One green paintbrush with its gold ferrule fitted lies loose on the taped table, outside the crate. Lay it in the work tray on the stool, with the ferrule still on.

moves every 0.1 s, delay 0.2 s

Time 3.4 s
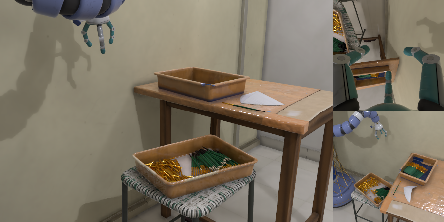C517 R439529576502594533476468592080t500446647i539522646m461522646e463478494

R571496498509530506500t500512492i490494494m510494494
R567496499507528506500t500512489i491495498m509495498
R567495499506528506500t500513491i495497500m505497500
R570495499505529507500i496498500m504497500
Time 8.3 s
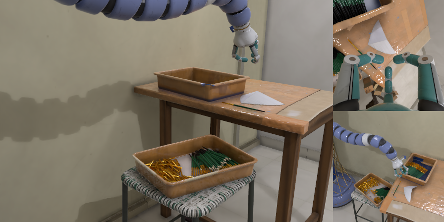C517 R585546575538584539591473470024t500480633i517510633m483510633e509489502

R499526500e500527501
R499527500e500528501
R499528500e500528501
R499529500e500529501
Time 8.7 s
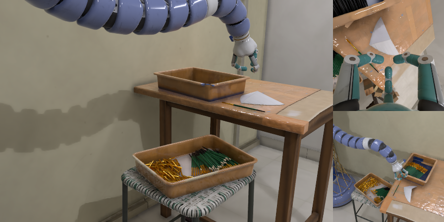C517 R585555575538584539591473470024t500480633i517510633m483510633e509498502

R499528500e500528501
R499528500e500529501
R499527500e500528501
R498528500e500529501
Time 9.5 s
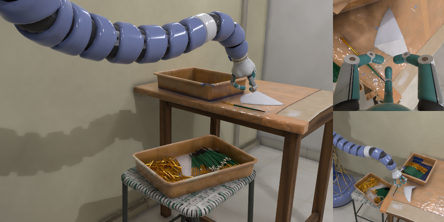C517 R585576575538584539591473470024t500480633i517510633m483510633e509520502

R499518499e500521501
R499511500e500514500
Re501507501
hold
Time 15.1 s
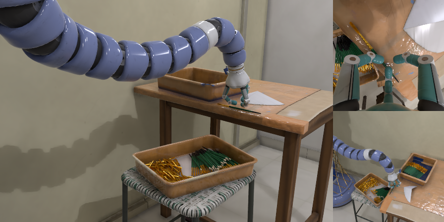C517 R574587563519596520596486474024t500480633i517510633m483510633e512526501

R495499495490500509500e521454519
Re515465513
hold
hold
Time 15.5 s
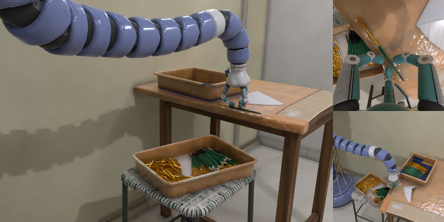C517 R572588561507600507597495475024t500480633i517510633m483510633e517513510

R499497500
R498498500500500500500
R498499500
hold
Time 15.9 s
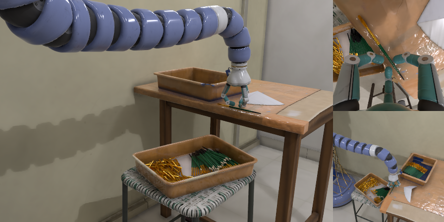C517 R571588560505600505597496475024t500480633i517510633m483510633e519508511

hold
R499500500
hold
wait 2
R499500500
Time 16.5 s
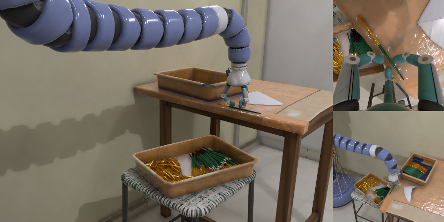C517 R571588560505600505597496475024t500480633i517510633m483510633e519508512

R499502500500499500500
R499503500
R498505500
R498505500
R498505499
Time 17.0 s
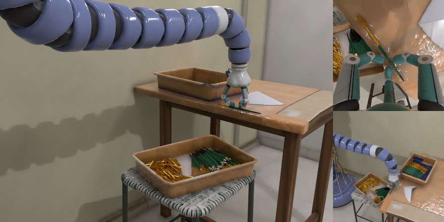C517 R572589560505600505597496476024t500480633i517510633m483510633e520507512

R499505499
R499505499
R499505499
R499505500
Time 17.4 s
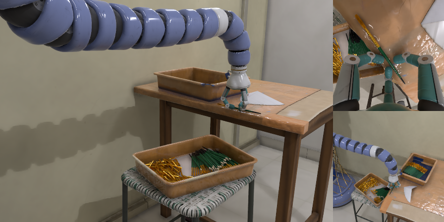C517 R571592560505600505597496476024t500480633i517510633m483510633e520508512

R498498500
Rt500499501
R498498500
hold
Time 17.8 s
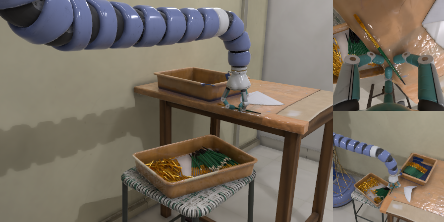C517 R571592560505600505597496476023t500481632i517510633m483510632e520508512

hold
R499499499
hold
R499500499
Rt500505500i496497500m504498500
R499500499499500500500
Ri495497500m504498500
Rt500504500i495498500m504498500
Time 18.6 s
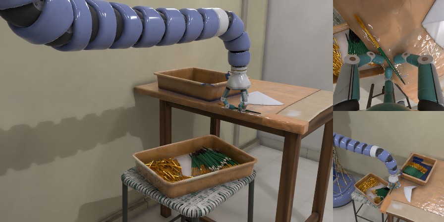C517 R571592560505600505597496476022t500481633i517510633m483510632e520508512

R498500500500500500500i495498500m504498500
Rt500504500i495497499m504497500
R498499500t500504500i498498499m504497500
Rt500504500i500500499m499500500
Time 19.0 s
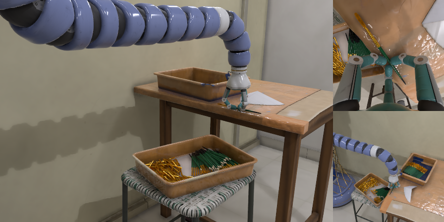C517 R571592560505600504597496476010t500487632i511507633m488507632e521506512

Rt500505500
Rt500505500
Rt500501500m500501500
Rt500501498i496497497m504499498
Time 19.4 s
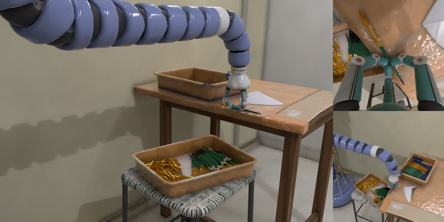C517 R571592560505600505597496476006t500491633i511507633m489505632e521506512

Rt500501497i494496496m506497497
Rt500502498
R498497499i495497497m503499498
R498493499m503501499
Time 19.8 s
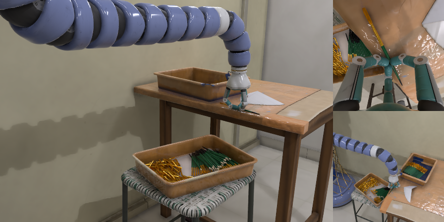C517 R571592560505600505597496476005t500492632i511507632m490505631e521506512

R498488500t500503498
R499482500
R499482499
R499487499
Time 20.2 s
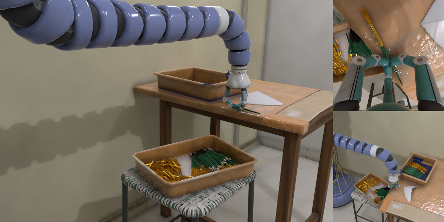C517 R571590560505600505597496476004t500492632i511507632m491504631e520506512

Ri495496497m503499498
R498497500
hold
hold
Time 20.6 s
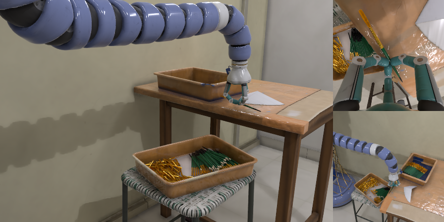C517 R572586560505600505597496476004t500492632i510507632m491504631e520504512

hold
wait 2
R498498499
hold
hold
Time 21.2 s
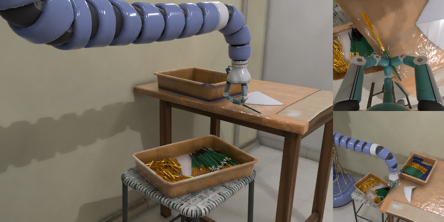C517 R571586560505600505597496476003t500492632i510507632m491503631e520504512

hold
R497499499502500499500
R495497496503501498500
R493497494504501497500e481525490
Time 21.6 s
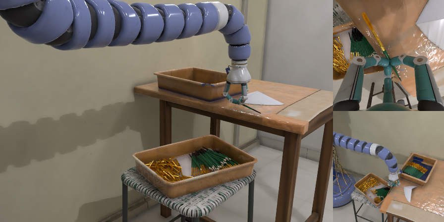C517 R571586560505600505597496476003t500492632i510507632m491503631e519504512

R493497492504501496500e481527486
R492497491505502496500e483528482
R489498489506502495500e482531477
R488497490506502495500e481527472
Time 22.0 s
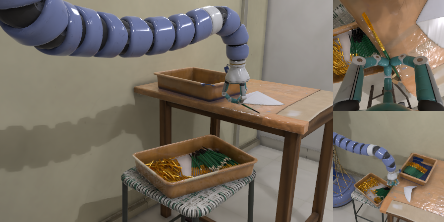C517 R570585558508599510597495475003t500492632i510507632m491503631e514511509

R487496489506502494500e480521474
R487496490506502495500m503501499e481515473
R488497490506502495500
R489495491505502496500
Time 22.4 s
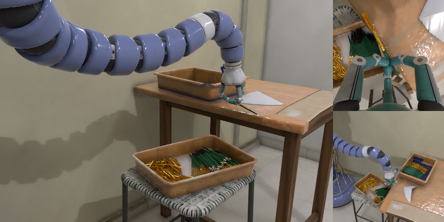C517 R566585555514598517596491472003t500492632i510507632m491503631e508521501

R491497491505503496500e495514472
R490497492505503497500e502516469
R490499491505502497500e509519465
R489497493505502497500e512518464
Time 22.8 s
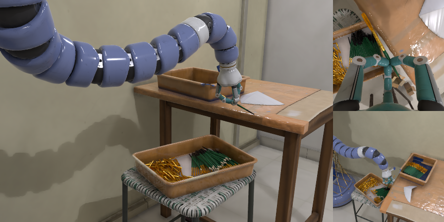C517 R563583552520595523594488468003t500492632i510507632m491503631e504526488

R486500492505502498500e515519463
R482503489505503498500e515520459
R478506485506504499500e515520454
R475508482506504499500e513520451
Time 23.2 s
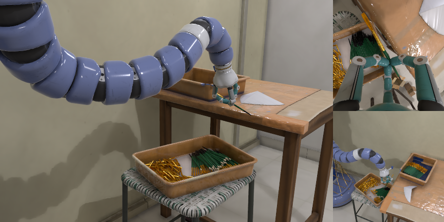C517 R560583550524593527593486465003t500492632i510507632m491503631e506531479

R474508482507505499500
R469512480507506500500
R462517476508508502500
R456525471506510504500
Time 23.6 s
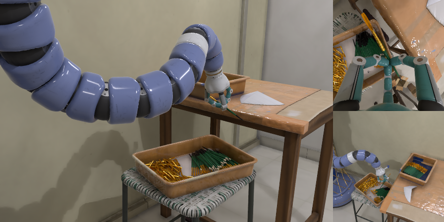C517 R552585545528590532590486459003t500492632i510507632m491503631e510537463

R453528471504511506500
R454529472500511507500e492539479
R457529475496512509500e489538496
R460531477491513511500e488531509
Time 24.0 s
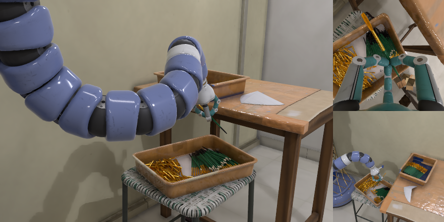C517 R537593536530589535585492448003t500492632i510507632m491503631e510542448

R466534481486512513500e490518520
R474537486483510512500e490512527
R481546490484508511500e490516527
R485554493487506509500e487523523
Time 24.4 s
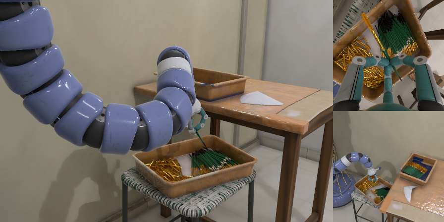C517 R525605528522595522579495438003t500492632i510507632m491503631e506553448

R490556495491504505500e486525515
R494552496494503503500
R497542498
R498532498
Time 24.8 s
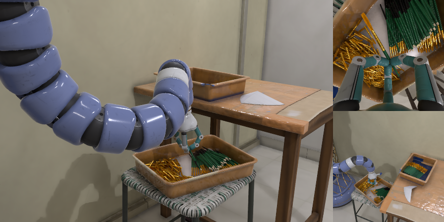C517 R520623525514599507575494434003t500492632i510507632m491503631e502559456

R499518500
hold
hold
hold
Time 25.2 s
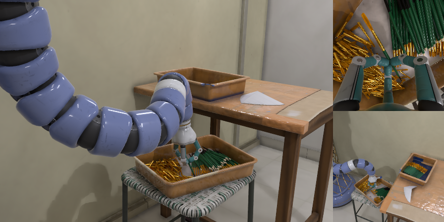C517 R519633525513599505574493433003t500492632i510507632m491503631e499566457

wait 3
R500499500
hold
Ri495495496m503502499
hold
hold
R500500500
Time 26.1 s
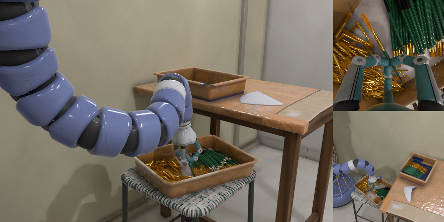C517 R520634525513599505574493433003t500492632i510507632m491503631e499566457

R501501499
R502502498
R503503497
R504504497
